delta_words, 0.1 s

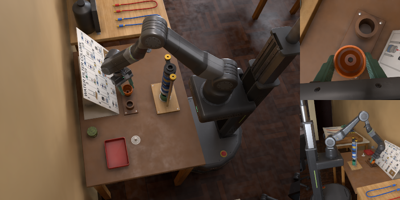R -82 1436 745, 28 91 -32, -75 0 -66, 57. Base. Camera 1499, 3 90 43, 100 -3 0

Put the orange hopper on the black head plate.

R up 3 close 10 B500500500
